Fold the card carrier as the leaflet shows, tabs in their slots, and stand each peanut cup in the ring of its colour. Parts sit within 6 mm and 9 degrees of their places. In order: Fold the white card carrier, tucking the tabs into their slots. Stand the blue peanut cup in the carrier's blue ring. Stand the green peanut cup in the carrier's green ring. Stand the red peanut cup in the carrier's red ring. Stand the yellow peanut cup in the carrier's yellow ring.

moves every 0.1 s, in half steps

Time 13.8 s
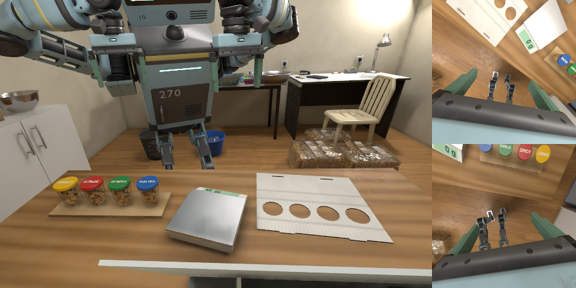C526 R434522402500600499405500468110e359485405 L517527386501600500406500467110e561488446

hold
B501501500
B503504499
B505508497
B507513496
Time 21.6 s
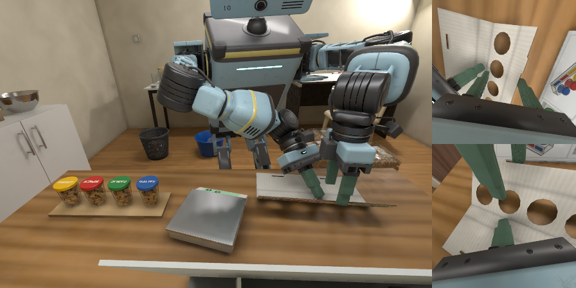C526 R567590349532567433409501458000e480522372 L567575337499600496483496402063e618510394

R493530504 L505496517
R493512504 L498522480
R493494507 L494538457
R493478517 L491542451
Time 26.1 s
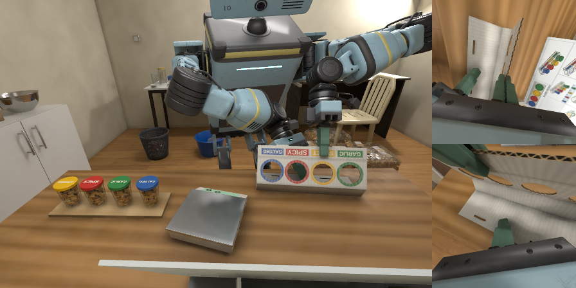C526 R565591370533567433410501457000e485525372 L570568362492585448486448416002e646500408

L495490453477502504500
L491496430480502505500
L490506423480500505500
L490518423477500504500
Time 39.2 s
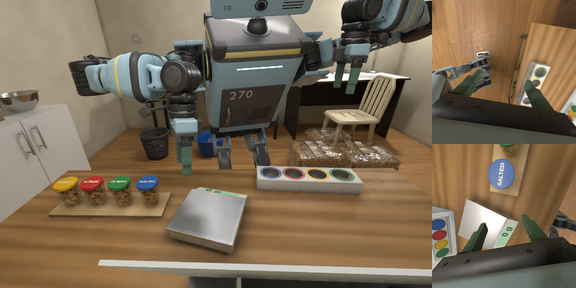C526 R477568355493599485472513595075e414516399 L603537410500600499484499401092e672491442

R438508485512532492500
R440508484513532491500e479498527
R438508485513532491500
R441506486512532492500
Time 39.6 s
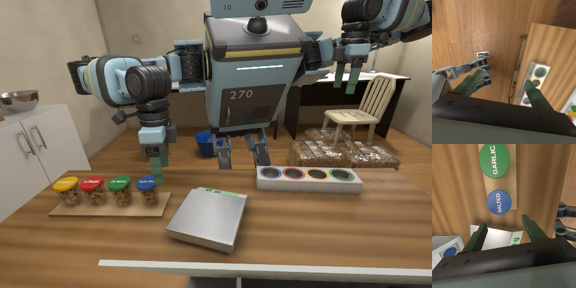C526 R464570351498600495496505600075e409516405 L603537410500600500484500401092e672491442

R447506489512530495500
R466504493507518496500
R489502497
hold
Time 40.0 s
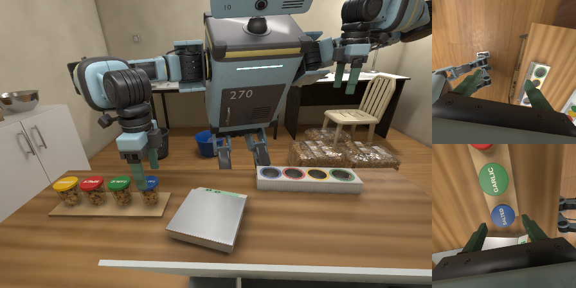C526 R458570350500600500507500600075e407517408 L603537410500600500484500401092e672491442

hold
R492516500
R482532500
R484540501
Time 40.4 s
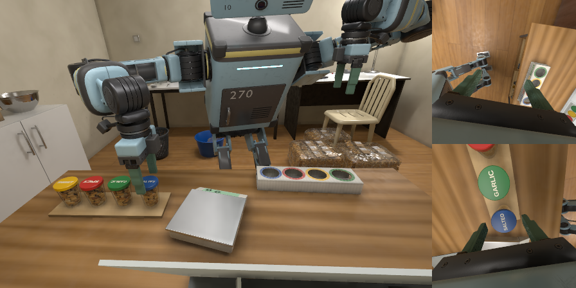C526 R456575350500600500507500600075e406518409 L603537410500600500484499401092e672491442

R494536500
R500524500
hold
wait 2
R500500500500500500477
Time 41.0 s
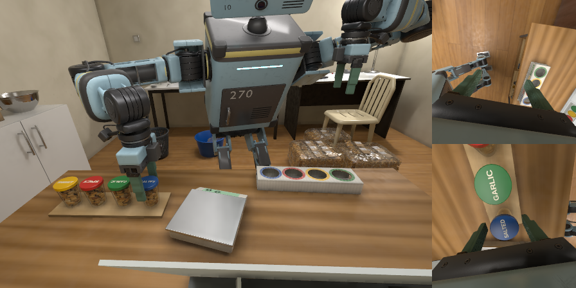C526 R456579350500600500507500600075e406519409 L603537410500600500484499401092e672491442

hold
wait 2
R500498500500500500496
hold
hold
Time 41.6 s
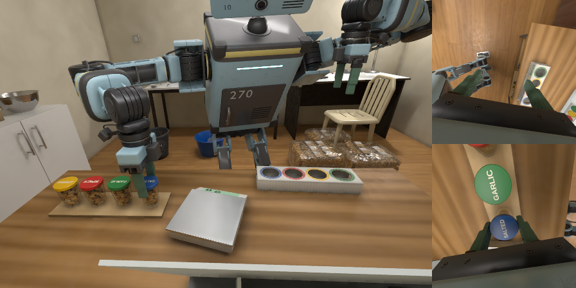C526 R456579350500600500507500600053e406519409 L603537410500600500484500401092e672491442

R500496500
R500486500
R500470500
R500468500
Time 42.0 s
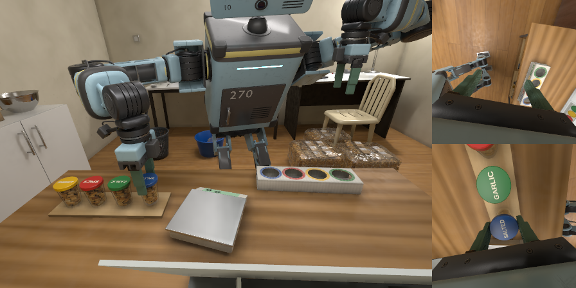C526 R456576350500600500507500600053e406519409 L603537410500600500484500401092e672491442

hold
hold
R500500500
hold
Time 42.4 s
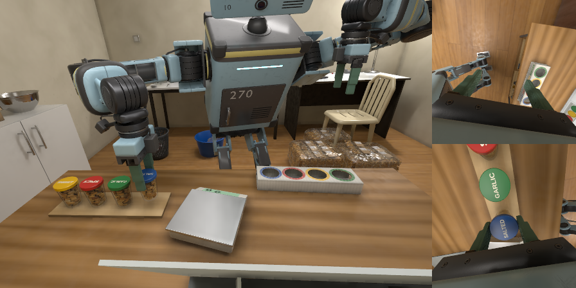C526 R456573350500600500507500600053e406518410 L603537410500600500484500401092e672491442

R501482501
R501450501
R501428513
R502424538500502500500
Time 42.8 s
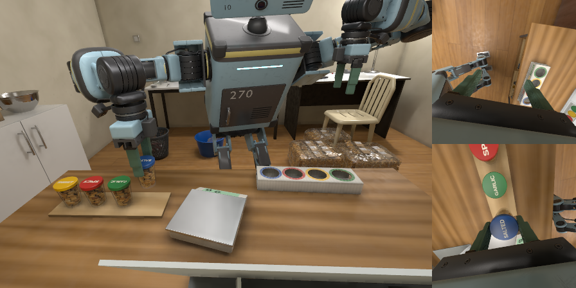C526 R456562352500600499507501600053e405516410 L603537410500600500484500401092e672491442

R506442564
R511472584501502501500
R534496574e488494519
R570508539501502499500e514490474
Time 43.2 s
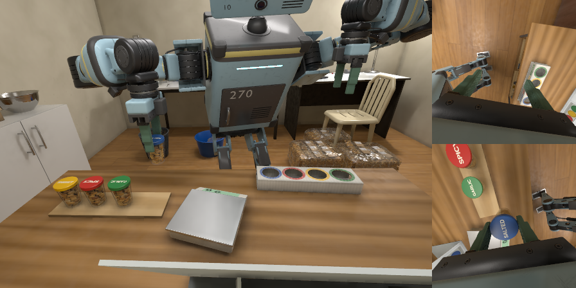C526 R462557368500600499509501600053e402514416 L603537410500600499484499401092e672491442

R597512512501502499500
R603512504
R603510504500502500500
R602510503e565492426
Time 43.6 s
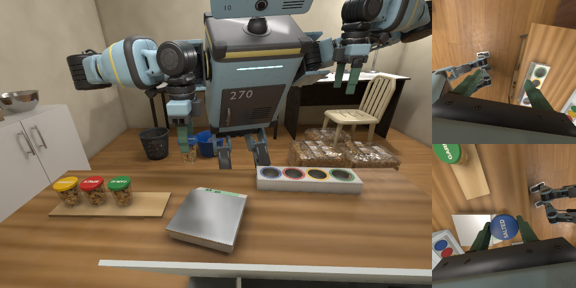C526 R484559368499600500510500599053e412513401 L603537410500600500484500401092e672491442

R600512501501502499500e569492430
R600512501501502499500
R600512504
R600510504499502499500
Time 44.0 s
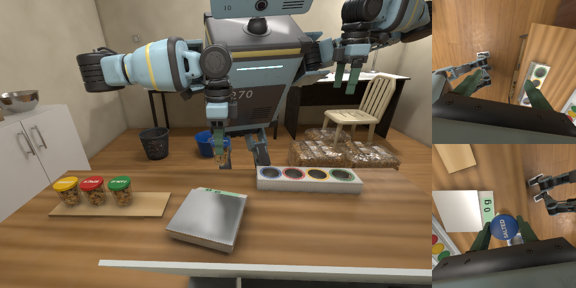C526 R506562369500600500511500599053e428512386 L603537410500600500484500401092e672491442

R600510504
R602510503500502500500e593498454
R599510502e594498461
R593512502499502499500e587498471
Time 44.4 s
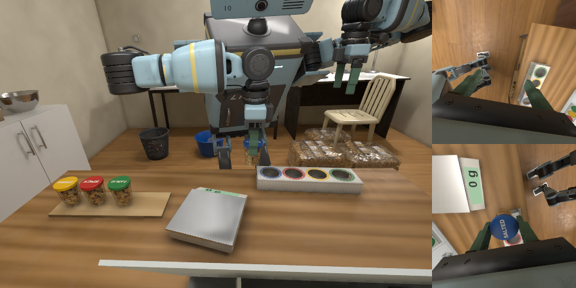C526 R528564369499600500513500599053e448512376 L603537410500600500484500401092e672491442

R581516503 L500500500
R564522502
R541522501
R517512501
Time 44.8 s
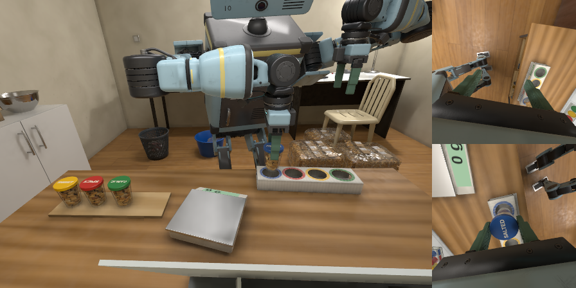C526 R540568369500600500513500599053e462514372 L603537410500600500484499401092e672491442

hold
hold
hold
R496512498
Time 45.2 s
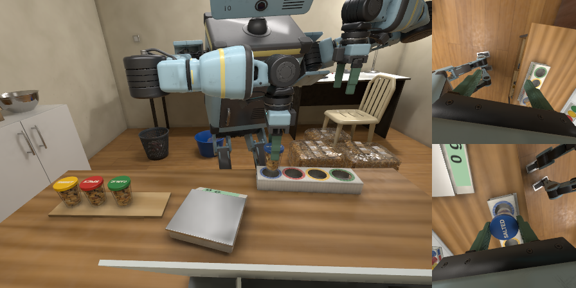C526 R540569369500600500513500599053e462514372 L603537410500600500484499401092e672491442

R490526498
R492536500
R497540500
R500540500
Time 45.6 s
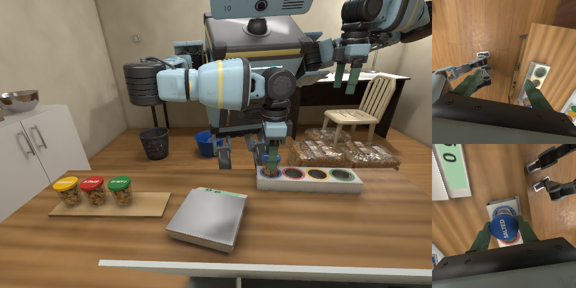C526 R538577369500600500513500599053e461518373 L603537410500600500484499401092e672491442

R500536500
R500520500
R500508500
hold
hold
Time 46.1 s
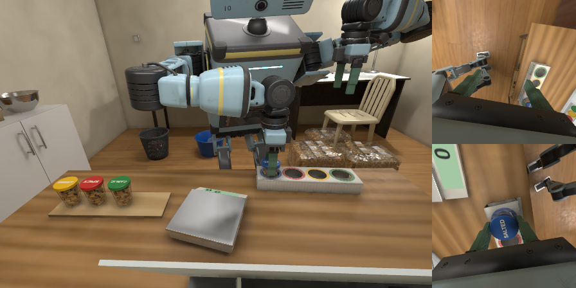C526 R538580369500600500513500599053e461521373 L603537410500600500484499401092e672491442

R500500500500500500521
hold
hold
hold
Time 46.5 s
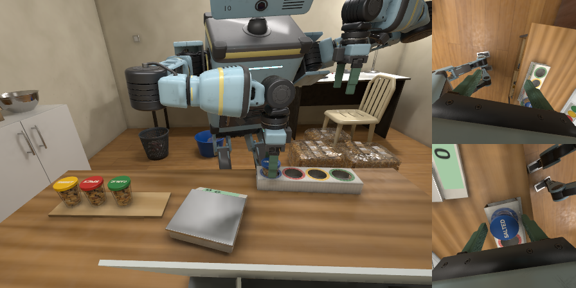C526 R538581369500600500513500599074e461521373 L603537410500600500484499401092e672491442

hold
hold
R494482500
R485452498
R459444491
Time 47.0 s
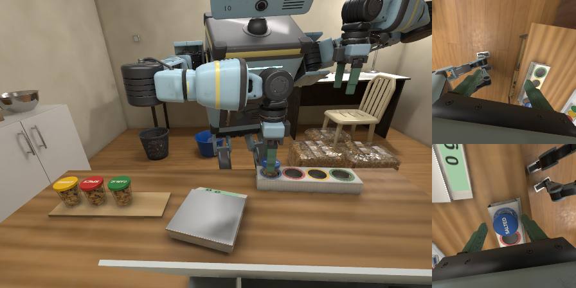C526 R536574369500600499513501599074e459519373 L603537410500600500484499401092e672491442

R426462486500498500500
R402480483e408484529
R395490482
R395496482501498501500
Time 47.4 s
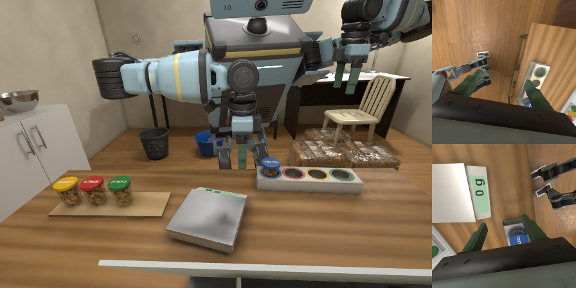C526 R515570365500600499512501599074e441515379 L603537410500600500484499401092e672491442

R395498482501496501500
R393496480
R393496480
R393496480500498500500e426494561
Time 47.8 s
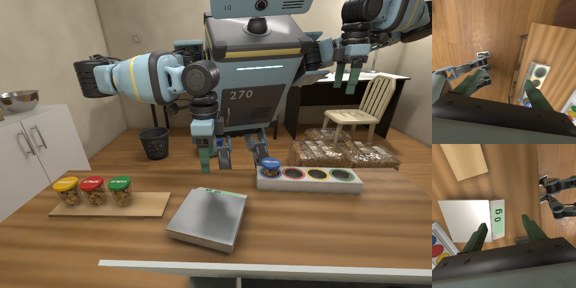C526 R492569361500600500510500599074e423516391 L603537410500600500484499401092e672491442

R395496482
R395494482
R395494482500498503500
R393496480
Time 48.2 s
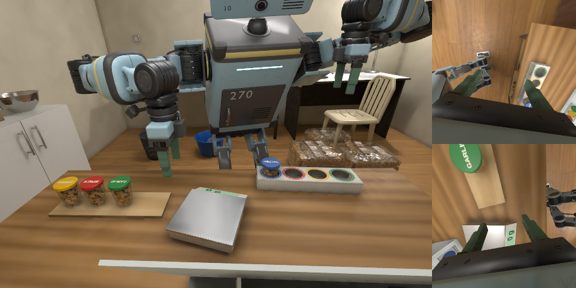C526 R469568357500600500509500600074e409516404 L603537410500600499484499401092e672491442

R393496480500498500500
R395496482500498500500
R399496483
R413504484
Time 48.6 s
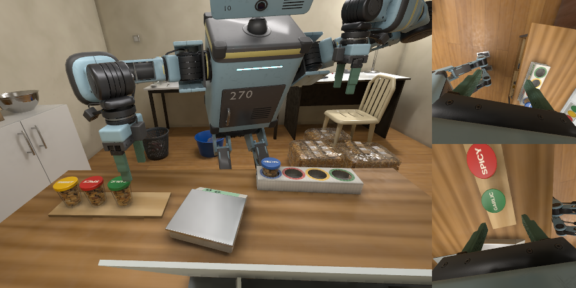C526 R446567354500600500508500600074e402517416 L603537410500600499484499401092e672491442

R431516486
R455518492
R480508496
hold
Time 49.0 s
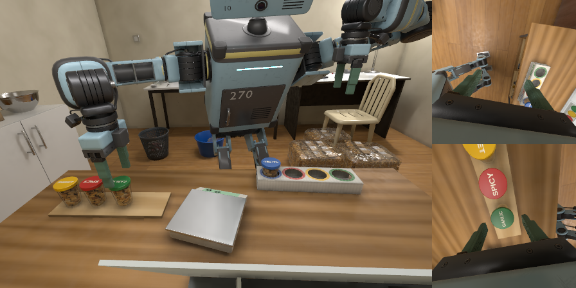C526 R438570352500600500508500600074e400517420 L603537410500600500484499401092e672491442

hold
R500500500500498500500
hold
hold
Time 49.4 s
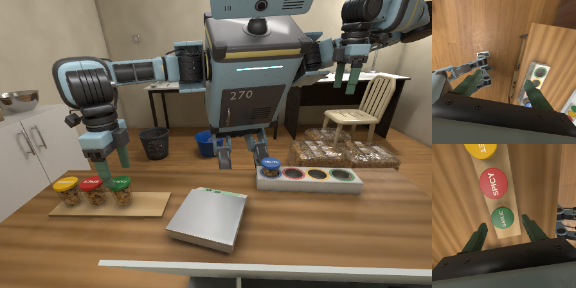C526 R438570352500600500507500600074e400517420 L603537410500600500484500401092e672491442

R497520497
R493538495
R495544497e500500497
R499536499
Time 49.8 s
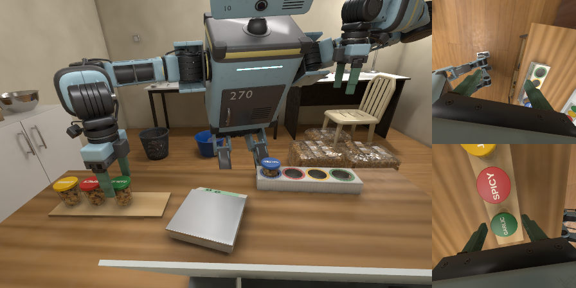C526 R437577352500600500507500600074e400518419 L603537410500600500484500401092e672491442

R501520499
hold
hold
hold
R500500500500500500477
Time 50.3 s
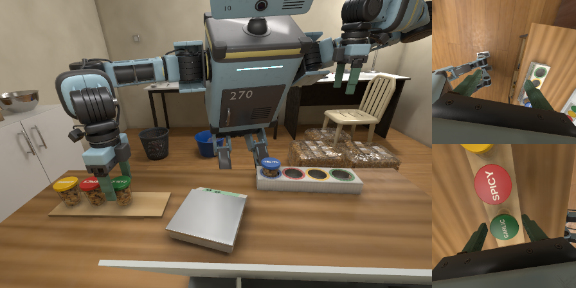C526 R437579351500600500507500600074e400518419 L603537410500600500484499401092e672491442

hold
hold
hold
R500498500
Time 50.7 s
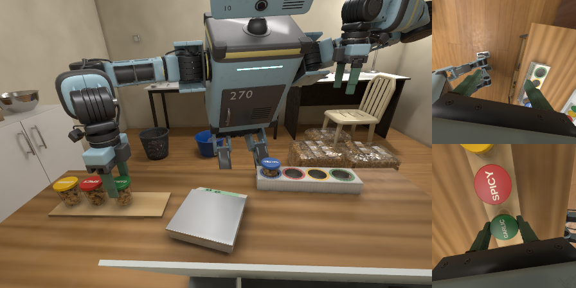C526 R437579351500600500507500600054e400518419 L603537410500600500484500401092e672491442

R500496500
R500484500500500500497
R500470500
R500468500
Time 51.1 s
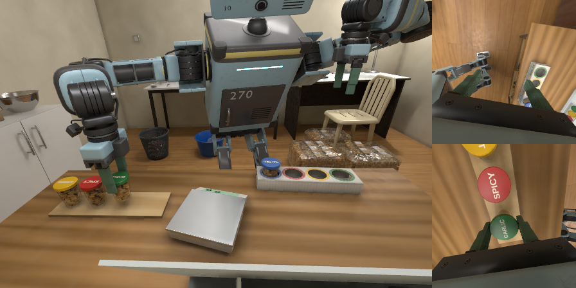C526 R437575351500600500507500600053e400517419 L603537410500600500484500401092e672491442

hold
R500496500
hold
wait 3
R530484503500500500496
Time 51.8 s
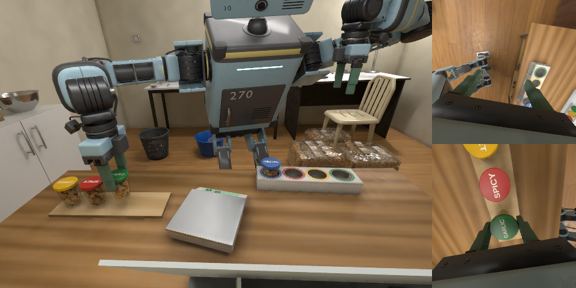C526 R437573352500600500507500600053e400517419 L603537410500600500484499401092e672491442

R561468505
R586462506
R596468508500502500500
R602478508
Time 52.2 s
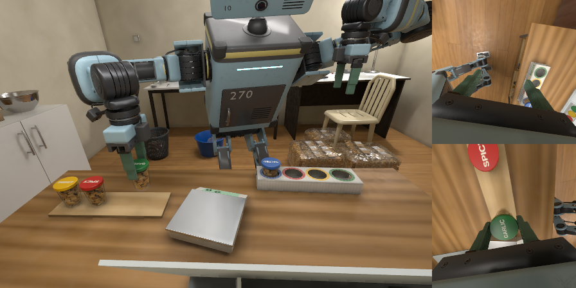C526 R454566353500600500507500600053e404516412 L603537410500600500484500401092e672491442

R604484508500502500500e537488445
R604486508e546484440
R604488508
R606490510501502499500
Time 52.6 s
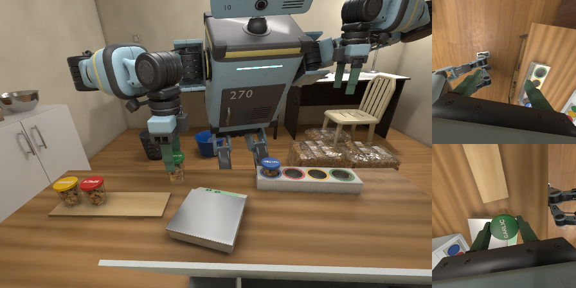C526 R477563354499600500508500600053e414514399 L603537410500600500484500401092e672491442

R606488510
R604488508
R604488508500502500500e572484446
R606488507
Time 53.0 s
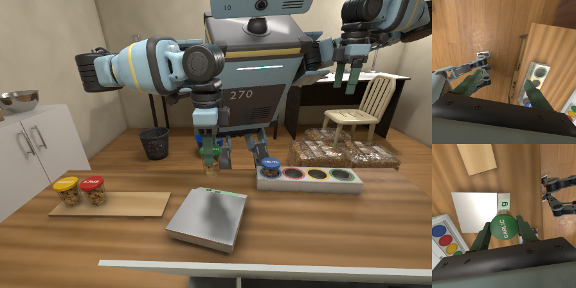C526 R500561356500600500510500600053e429512386 L603537410500600500484500401092e672491442

R606488507
R604490508499502499500
R604494508
R604496508e591490469
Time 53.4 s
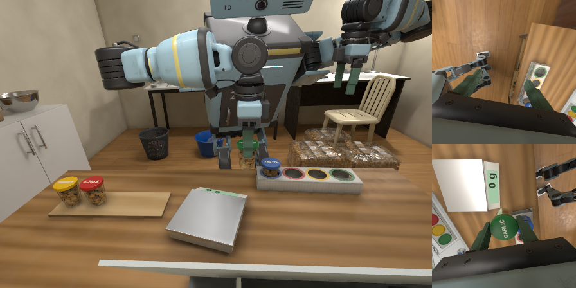C526 R523559358500600500511500599053e448510376 L603537410500600500484500401092e672491442

R606498510e596488475
R606498510500502500500
R606500507
R606504507
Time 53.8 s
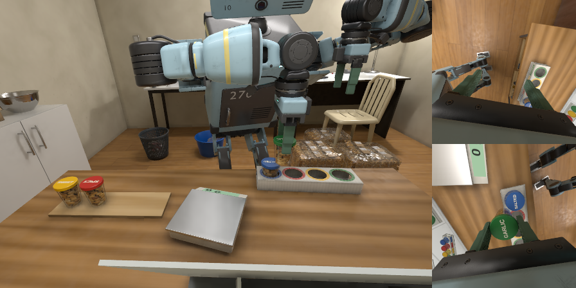C526 R546558360499600500512500599053e470508372 L603537410500600500484500401092e672491442

R606506507499502499500
R604512508
R602518508
R599522508
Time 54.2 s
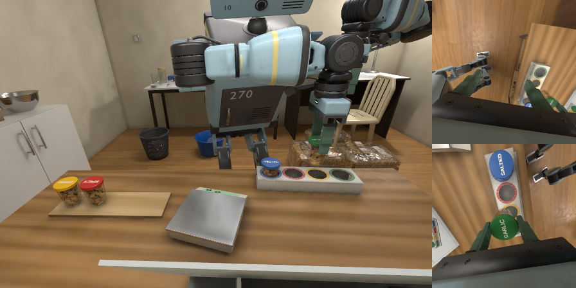C526 R568561361499600500513500599053e492510373 L603537410500600500484500401092e672491442

R593524508
R573528507499502499500
R551532503
R525522501
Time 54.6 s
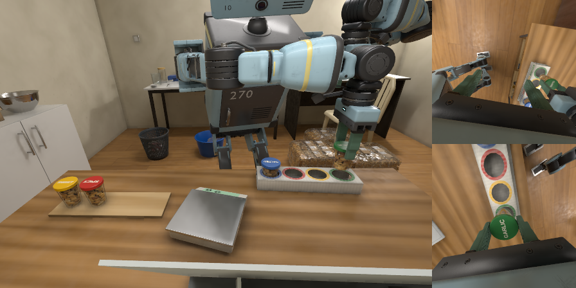C526 R585567363500600500514500599053e509513378 L603537410500600500484500401092e672491442

hold
R500500500
R499500499
R500502500
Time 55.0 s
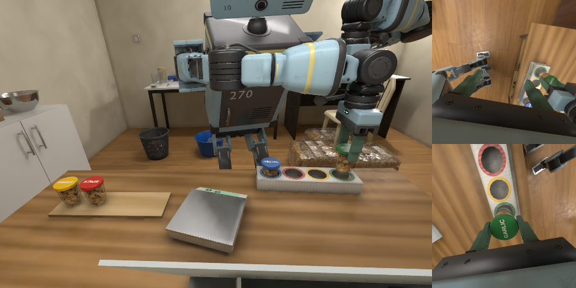C526 R586568363500600500514500599053e510514379 L603537410500600500484499401092e672491442

R500518500500502500500
R501534501500504500500
R501542501500504500500
R500540500500506500500
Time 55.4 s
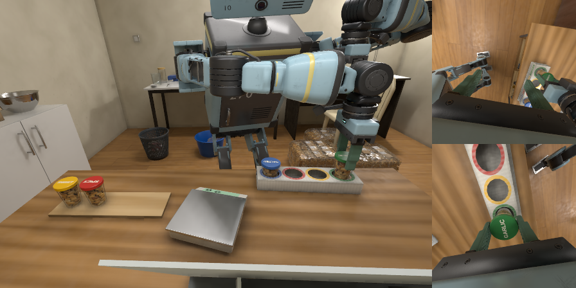C526 R586575363500600500516500599053e510517379 L603537410500600500484500401092e672491442

R499538501
R500530500500504500500
R500518500
hold
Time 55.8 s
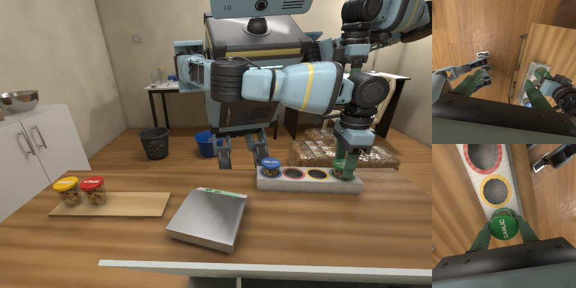C526 R586580363500600500519500598053e510521379 L603537410500600500484499401092e672491442

hold
R500502500500500500521
hold
R500500500
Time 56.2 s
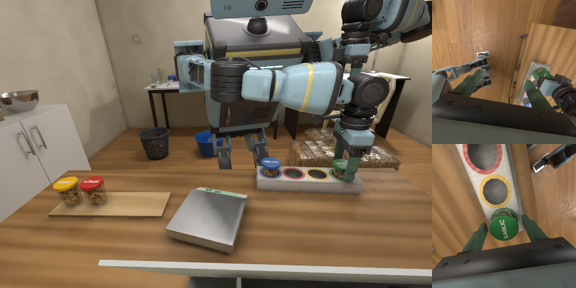C526 R586581363500600500519500598074e510521379 L603537410500600500484500401092e672491442

hold
R494482500
R485452498
R459444496
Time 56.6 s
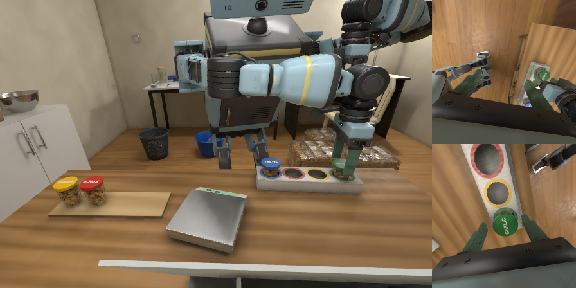C526 R584574363500600500519500598074e509518378 L603537410500600500484499401092e672491442

R427462496
R403482493500498500500
R394492493e392486476
R394496493501498501500
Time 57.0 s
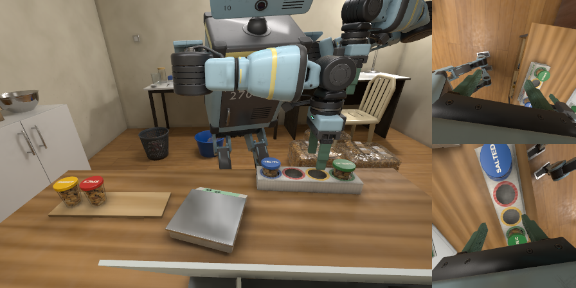C526 R563570362500600499518501598074e489514372 L603537410500600500484500401092e672491442

R395498494501496501500
R395498494
R394498493
R394498493501498501500
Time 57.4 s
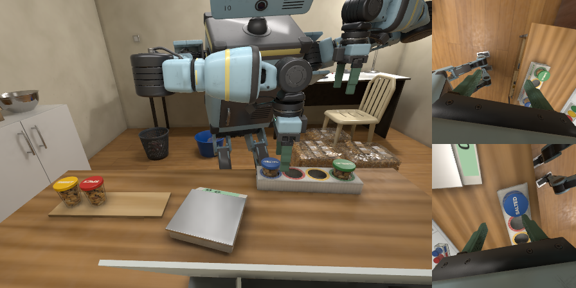C526 R540570360500600499516501599074e466514372 L603537410500600499484499401092e672491442

R394498493501496501500
R397498493
R395498494e405492532
R394498493500498500500
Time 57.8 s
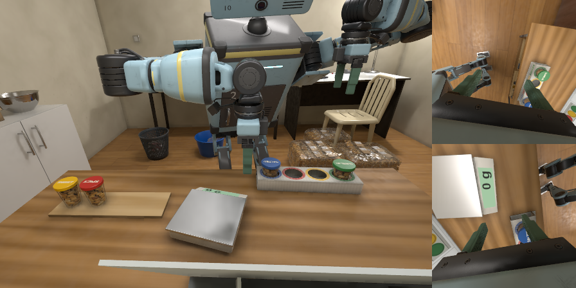C526 R517569359500600499514501599074e445513377 L603537410500600499484499401092e672491442

R396496492500496500500
R397498493
R397498493501498501500
R397498493
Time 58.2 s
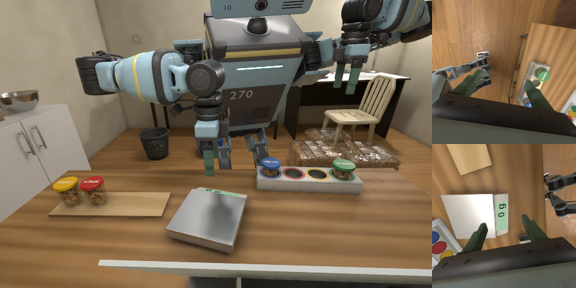C526 R495569357500600500512500599074e426514388 L603537410500600500484499401092e672491442

R395498494500498500500
R394498493
R394498493501498501500e444496561
R397496493501496501500
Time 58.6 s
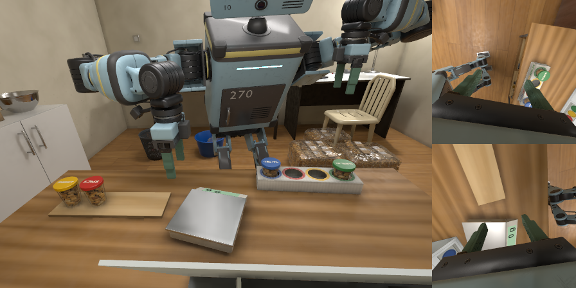C526 R472568356500600500510500599074e411515402 L603537410500600499484499401092e672491442

R397496493
R396498492
R396498492499498501500
R396498492
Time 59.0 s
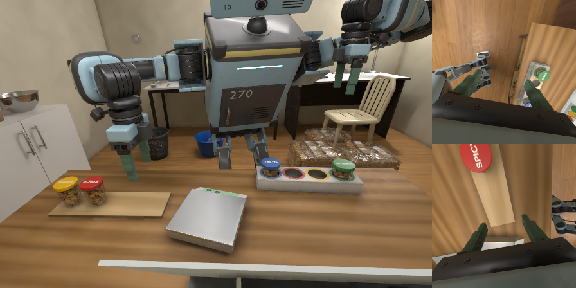C526 R449568355500600500508500600074e403515415 L603537410500600500484500401092e672491442

R394498493500498500500
R397498493500498500500
R403498493
R415504495
